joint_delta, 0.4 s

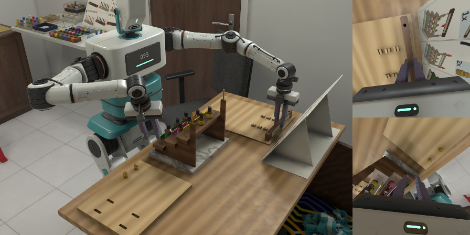R joints 109 62 -103 114 -63 80 -76, 378 -203 160, -11 32 -94, -82 -57 -9, 32. L joints 93 31 -115 41 110 -77 101, 619 367 32, 0 0 -100, 100 7 0, 17. Torso joints 344. Base. Camera 1242 -1005 922, -58 64 -51, 75 66 -3

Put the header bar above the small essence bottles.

R457620471547470445569500 L500500500500500500500483 B500500500
